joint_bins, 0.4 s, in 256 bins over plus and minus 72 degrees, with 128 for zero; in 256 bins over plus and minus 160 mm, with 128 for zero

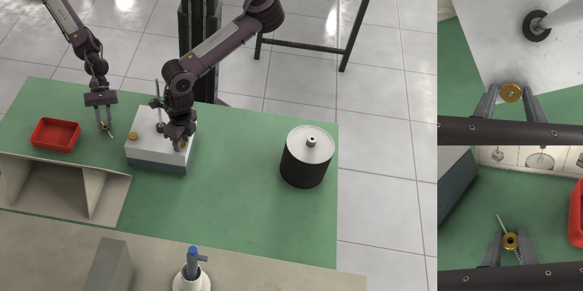R joints 44 59 -114 96 29 -20 -110, 448 -225 777, 71 28 -64, 37 -93 0, 23. L joints 87 13 -115 66 -65 7 -144, 552 79 894, 0 -1 -100, -94 33 0, 38. Torso joints 818. Base. Camera 1376 309 2025, -59 -8 -80, -18 98 4

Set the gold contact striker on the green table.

128 128 128 128 128 128 128 102 128 128 128 128 128 128 128 37 128 128 128 128
